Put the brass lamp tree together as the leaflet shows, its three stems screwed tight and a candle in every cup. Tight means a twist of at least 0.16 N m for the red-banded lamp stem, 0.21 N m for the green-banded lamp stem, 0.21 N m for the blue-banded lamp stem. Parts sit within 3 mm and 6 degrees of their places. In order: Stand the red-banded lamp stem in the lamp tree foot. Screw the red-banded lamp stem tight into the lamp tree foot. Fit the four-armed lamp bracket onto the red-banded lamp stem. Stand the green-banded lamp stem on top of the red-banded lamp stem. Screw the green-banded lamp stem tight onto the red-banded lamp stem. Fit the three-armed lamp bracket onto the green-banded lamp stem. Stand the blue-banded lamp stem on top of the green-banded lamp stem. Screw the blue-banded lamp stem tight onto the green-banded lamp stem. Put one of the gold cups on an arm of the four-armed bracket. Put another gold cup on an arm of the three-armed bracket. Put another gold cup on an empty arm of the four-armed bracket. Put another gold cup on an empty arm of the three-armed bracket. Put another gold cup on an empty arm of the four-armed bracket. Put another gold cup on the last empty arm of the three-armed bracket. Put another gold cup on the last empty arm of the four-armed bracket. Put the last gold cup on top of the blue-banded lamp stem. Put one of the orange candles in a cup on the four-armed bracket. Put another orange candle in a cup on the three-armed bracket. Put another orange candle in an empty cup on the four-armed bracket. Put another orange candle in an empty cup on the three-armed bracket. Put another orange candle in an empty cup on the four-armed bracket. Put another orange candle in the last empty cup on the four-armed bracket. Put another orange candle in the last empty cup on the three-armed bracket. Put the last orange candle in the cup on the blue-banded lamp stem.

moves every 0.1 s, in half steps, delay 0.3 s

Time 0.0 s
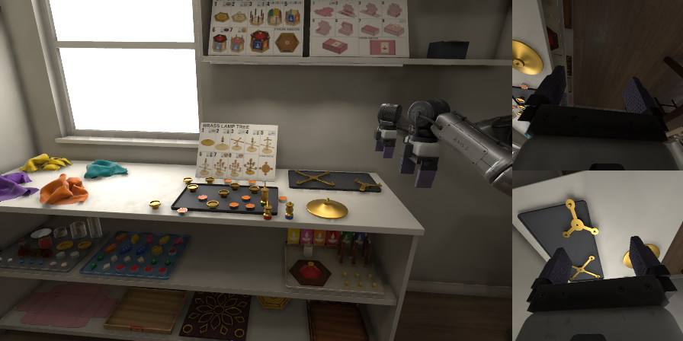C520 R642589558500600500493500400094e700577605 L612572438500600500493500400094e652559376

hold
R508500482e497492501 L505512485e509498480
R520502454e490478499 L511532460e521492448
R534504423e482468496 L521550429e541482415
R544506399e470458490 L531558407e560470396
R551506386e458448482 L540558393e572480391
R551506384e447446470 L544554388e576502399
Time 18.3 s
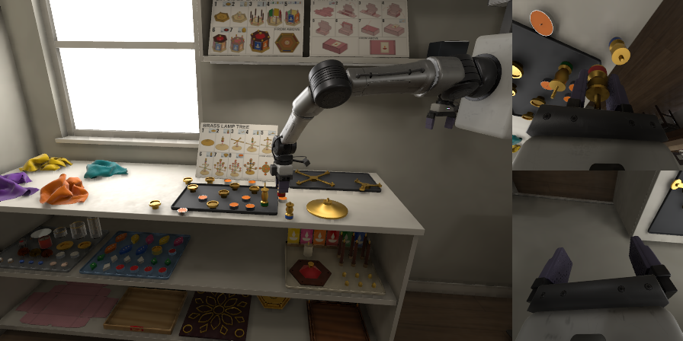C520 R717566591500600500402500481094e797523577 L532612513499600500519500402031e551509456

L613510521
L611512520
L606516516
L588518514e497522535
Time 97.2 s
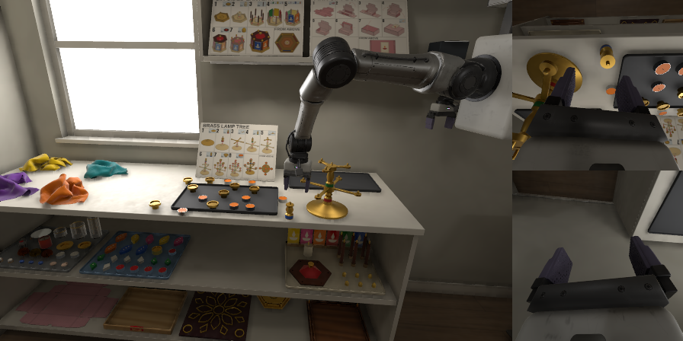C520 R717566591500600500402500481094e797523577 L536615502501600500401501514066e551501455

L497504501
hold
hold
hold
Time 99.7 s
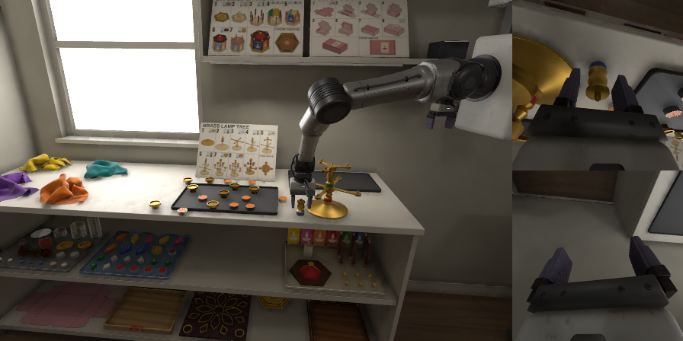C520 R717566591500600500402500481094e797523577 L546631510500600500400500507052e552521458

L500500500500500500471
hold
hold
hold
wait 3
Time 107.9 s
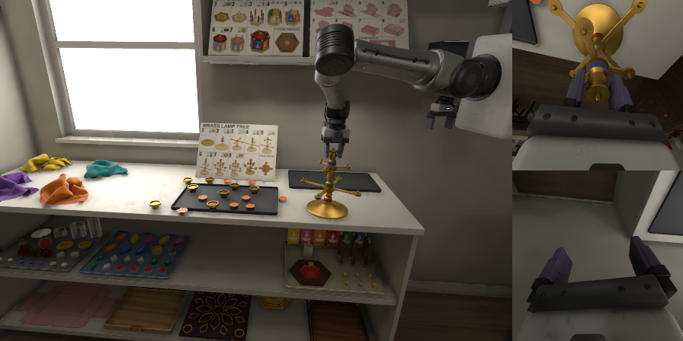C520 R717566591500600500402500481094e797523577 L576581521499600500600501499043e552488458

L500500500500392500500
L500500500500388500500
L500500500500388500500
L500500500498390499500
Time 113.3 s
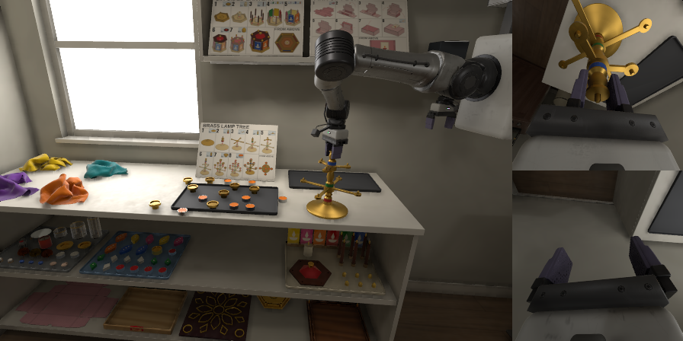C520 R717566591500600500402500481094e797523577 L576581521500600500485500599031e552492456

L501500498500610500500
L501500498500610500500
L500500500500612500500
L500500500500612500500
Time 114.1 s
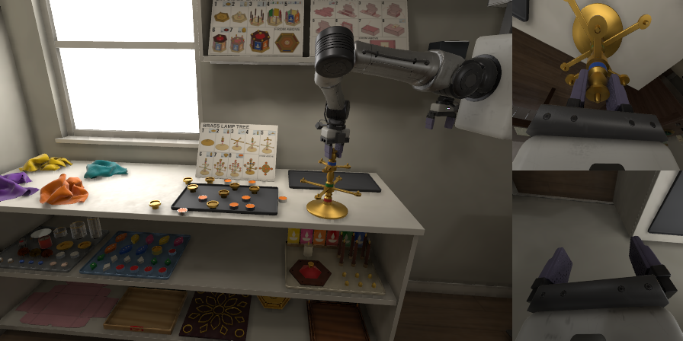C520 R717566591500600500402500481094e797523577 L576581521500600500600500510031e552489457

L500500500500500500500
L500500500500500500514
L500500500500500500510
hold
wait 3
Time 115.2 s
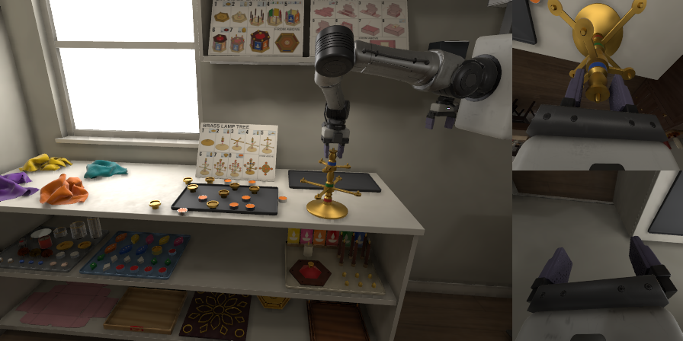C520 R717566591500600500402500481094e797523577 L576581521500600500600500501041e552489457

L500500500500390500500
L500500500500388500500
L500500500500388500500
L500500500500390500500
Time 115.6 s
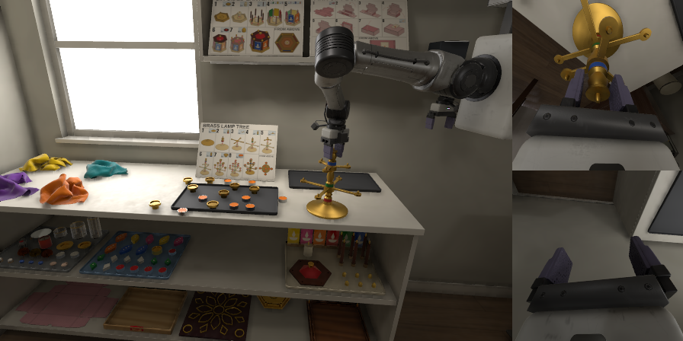C520 R717566591500600500402500481094e797523577 L576581521500600500575500566041e552490457

L500500500500390500500
L499500502500388500500
L499500502500388500500
L500500500500390500500
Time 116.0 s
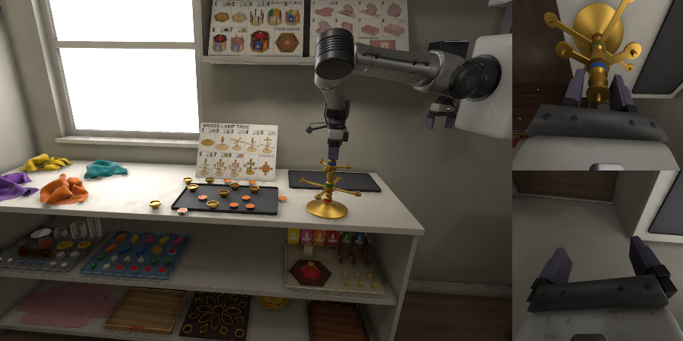C520 R717566591500600500402500481094e797523577 L576581521500600500493500600041e552491456

L501500498500390500500
L500500500500388500500
L500500500500388500500
L500500500500390500500
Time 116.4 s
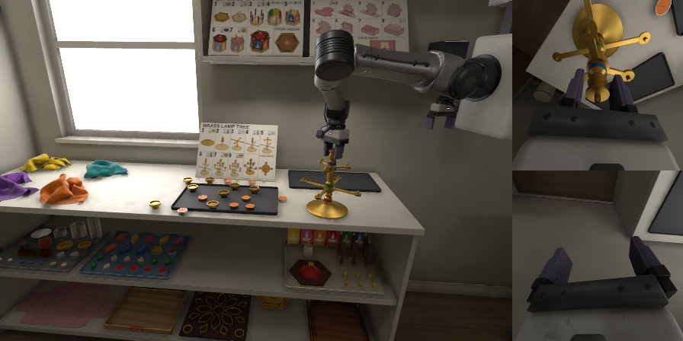C520 R717566591500600500402500481094e797523577 L576581521500600500429500571041e552492456

L500500500500390500500
L500500500501388498500
L500500500501388498500
L500500500500390500500
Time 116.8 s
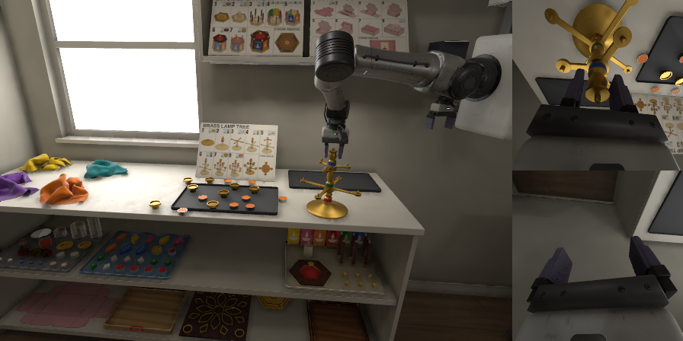C520 R717566591500600500402500481094e797523577 L576581521500600500400500497041e552492455

L500500500498388499500
L500500500500388500500
L500500500500388500500
L500500500500390500500
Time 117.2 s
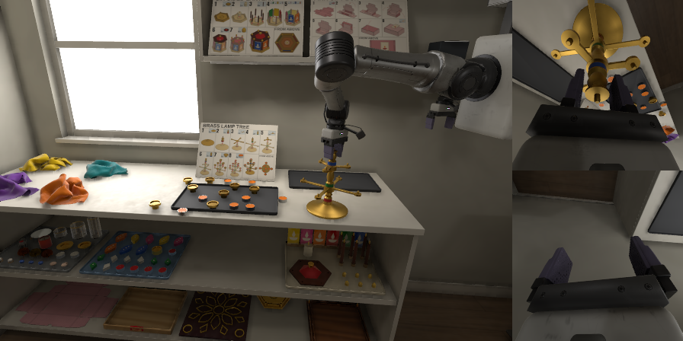C520 R717566591500600500402500481094e797523577 L576581521500600500434500425041e552493455

L500500500500398500500
L500500500500434500500
hold
L500500500500496500500
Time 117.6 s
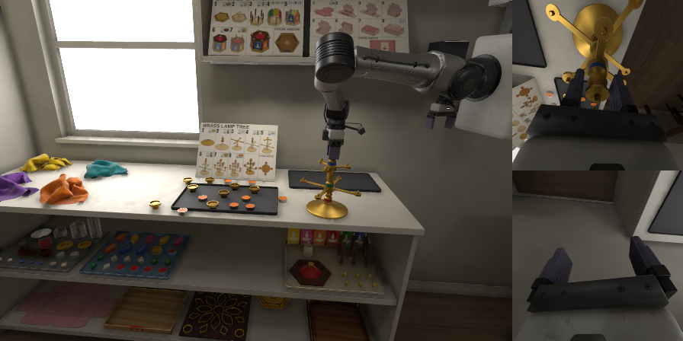C520 R717566591500600500402500481094e797523577 L576581521500600500508500400041e552493455

hold
hold
L500500500500500500482
hold
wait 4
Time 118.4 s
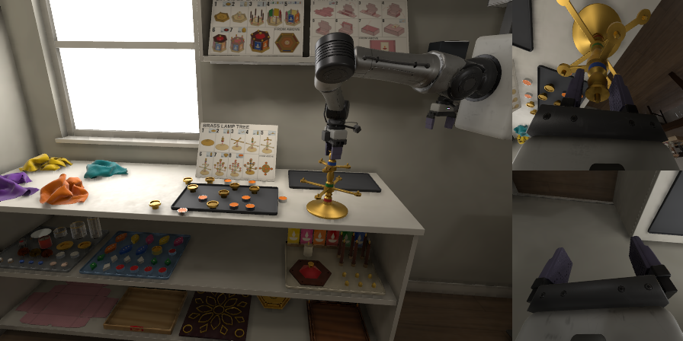C520 R717566591500600500402500481094e797523577 L576581521500600500519500402041e552493455

L500500500500508500500
L500500500500546500500
L500500500500586500490
L500500500500608500500
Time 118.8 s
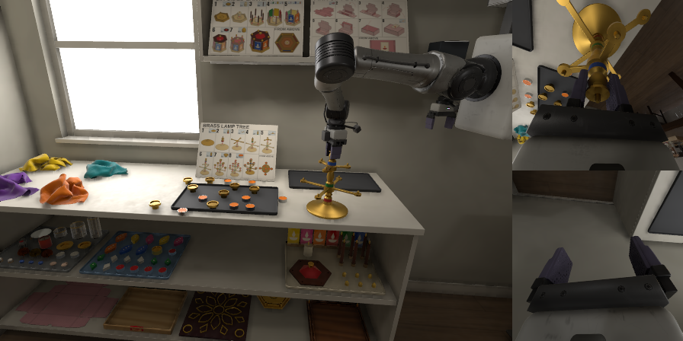C520 R717566591500600500402500481094e797523577 L576581521500600500517500401031e552493455

L500500500500612500500
L500500500500610500500
L500500500500610500500
L500500500500612500500
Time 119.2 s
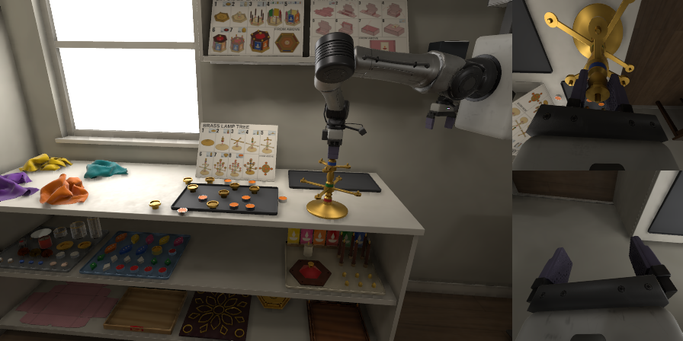C520 R717566591500600500402500481094e797523577 L576582521500600500457500410031e552493455

L500500500500612500500
L500500500500612500500
L500500500500612500500
L500500500500612500500
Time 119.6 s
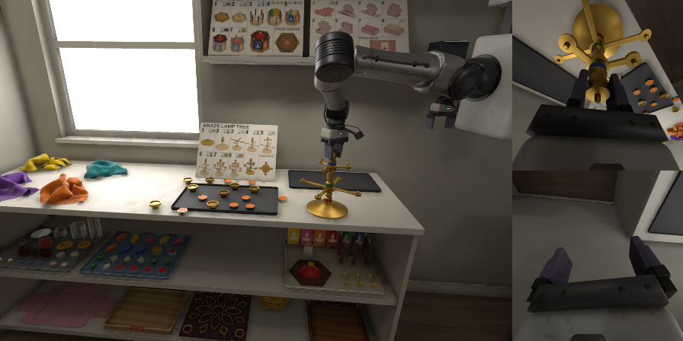C520 R717566591500600500402500481094e797523577 L576582521500600500405500469031e552493455

L500500500500610500500
L500500500500610500500
L500500500500612500500
L500500500500612500500
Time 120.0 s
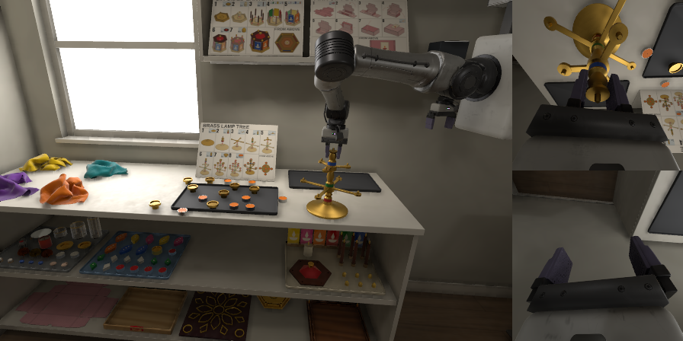C520 R717566591500600500402500481094e797523577 L576582521500600499413500549031e552492456

L500500500500612500500e500498500
L500500500500610500500
L500500500500610500500
L500500500500612500500
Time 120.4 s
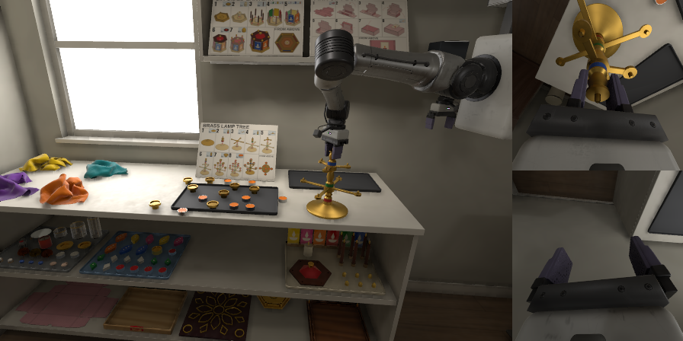C520 R717566591500600500402500481094e797523577 L576582521499600500476500597031e552491456

L501500498500612500500
L501500498500612500500
L500500500500610500500
L500500500500610500500
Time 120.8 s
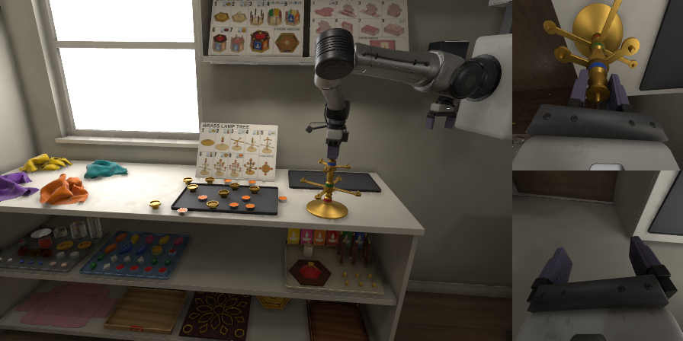C520 R717566591500600500402500481094e797523577 L576582521499600500563500578031e552490457

L500500500500604500500
L500500500500566500500e500498500
L500500500500524500500
hold
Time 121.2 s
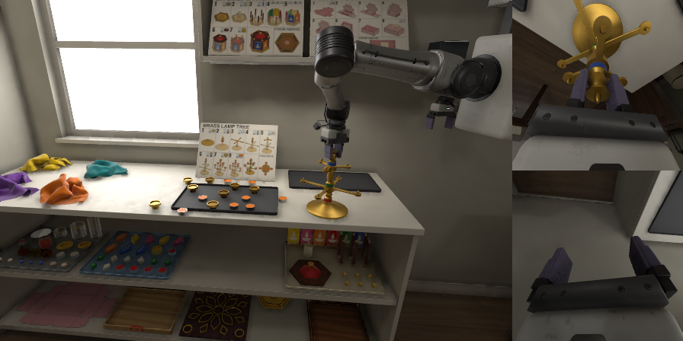C520 R717566591500600500402500481094e797523577 L576582521500600500598500519031e552489458

hold
L501500498500500500514
L501500498500500500510
hold
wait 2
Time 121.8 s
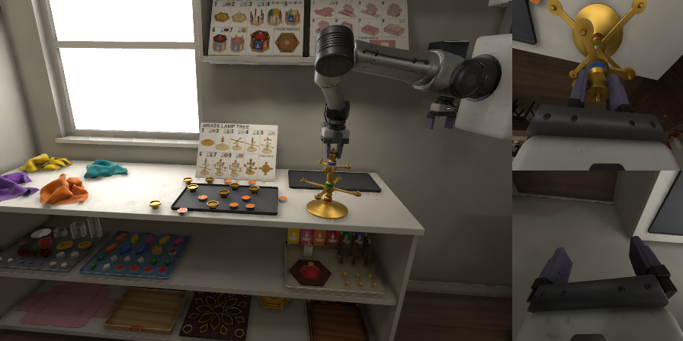C520 R717566591500600500402500481094e797523577 L576582521500600500600500499031e552489458

hold
L499500502500492500500
L499500502500454500500
L500500500500414500500
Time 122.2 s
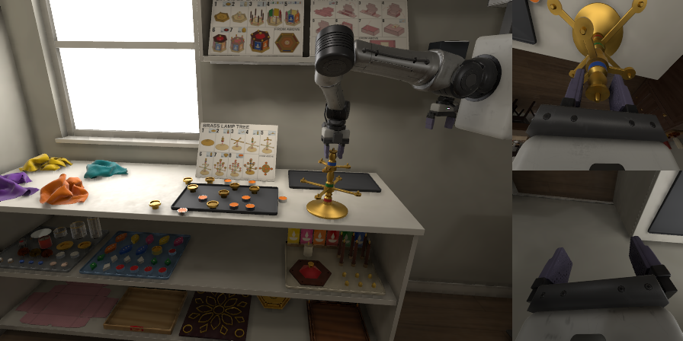C520 R717566591500600500402500481094e797523577 L576582520500600500600500499041e552489458

L500500500500394500500
L500500500500390500500
L500498500500388500500
L500500500500388500500
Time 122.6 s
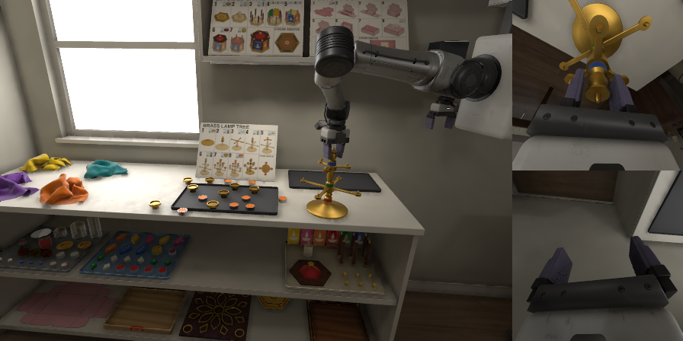C520 R717566591500600500402500481094e797523577 L576582521500600500582500558041e552490457

L500500500500388500500
L500500500500390500500
L500500500500390500500
L500500500500388500500
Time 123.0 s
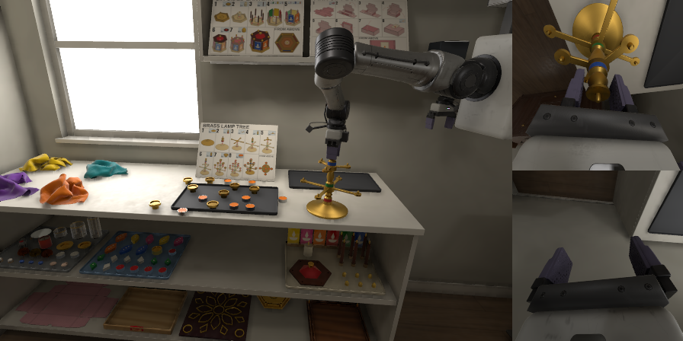C520 R717566591500600500402500481094e797523577 L576582521499600500513500599041e552491456

L500500500500388500500
L500500500500388500500
L499500502500390500500
L499500502500390500500
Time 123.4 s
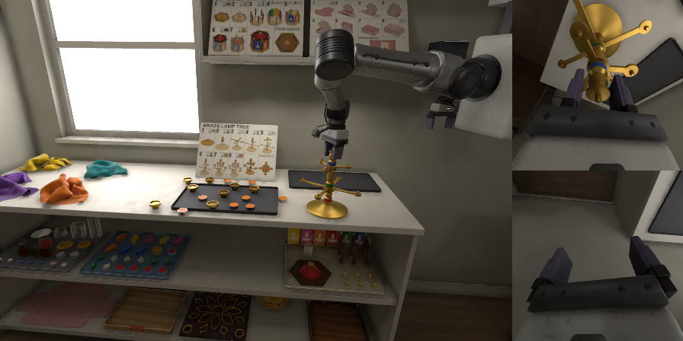C520 R717566591500600500402500481094e797523577 L576582521500600500437500577041e552491456

L500500500500390500500
L501500498501388498500
L500500500501388498500
L500500500500388500500
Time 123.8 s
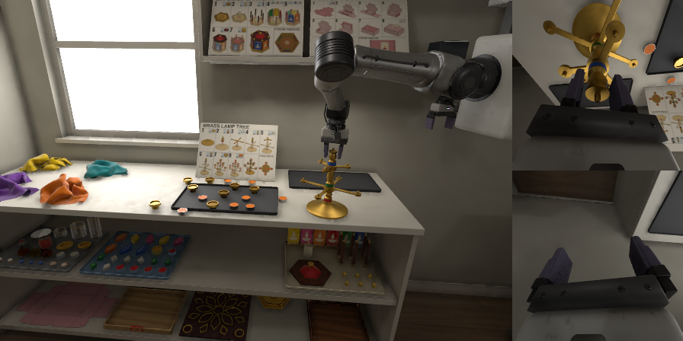C520 R717566591500600500402500481094e797523577 L576582521500600500400500507041e552492456

L500500500498390499500
L500500500500390500500
L500500500500388500500
L500500500500388500500
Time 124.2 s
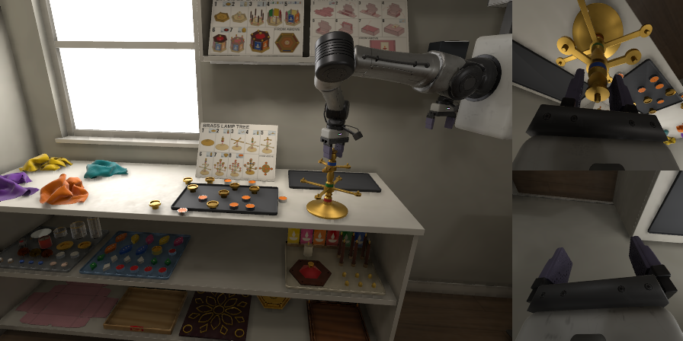C520 R717566591500600500402500481094e797523577 L576582521500600500427500432041e552493455

L500500500500388500500
L500500500500396500500
L500500500500434500500
hold
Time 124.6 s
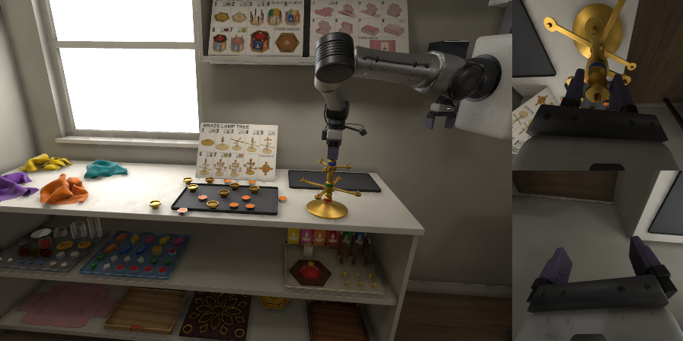C520 R717566591500600500402500481094e797523577 L576582521500600500490500401041e552493455

hold
hold
L500500500500500500482
hold
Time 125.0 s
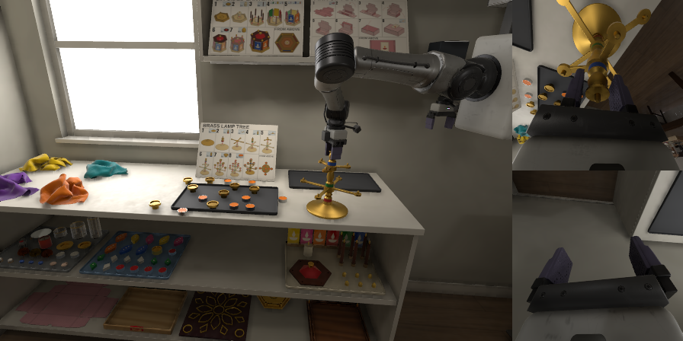C520 R717566591500600500402500481094e797523577 L576582521500600500519500402041e552493455

hold
hold
hold
hold
L500500500500526500500
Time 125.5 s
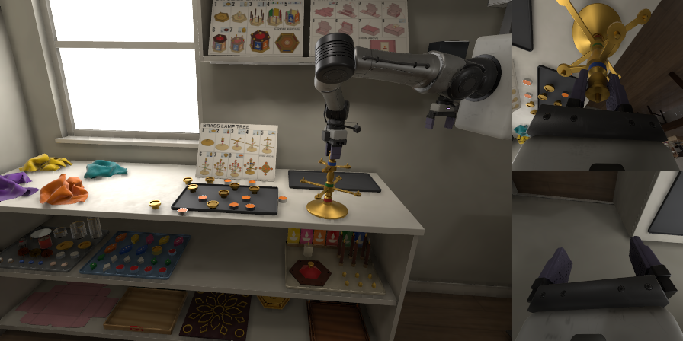C520 R717566591500600500402500481094e797523577 L576582521500600500519500402031e552493455

L500500500500568500500
L500500500500600500500
L500500500500610500500
L500500500500612500500
L500500500500612500500
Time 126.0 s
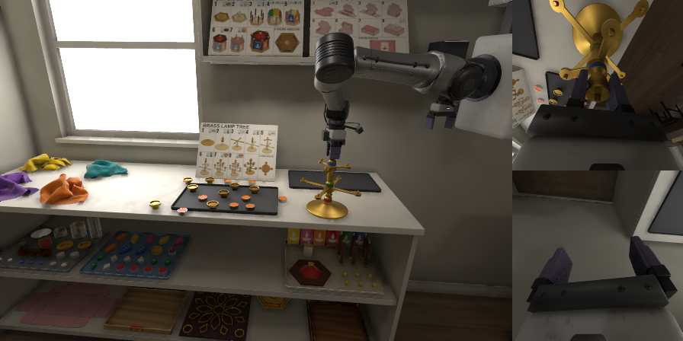C520 R717566591500600500402500481094e797523577 L576582521500600500487500401031e552493455

L500500500500612500500
L500500500500612500500
L500500500500612500500
L500500500500612500500
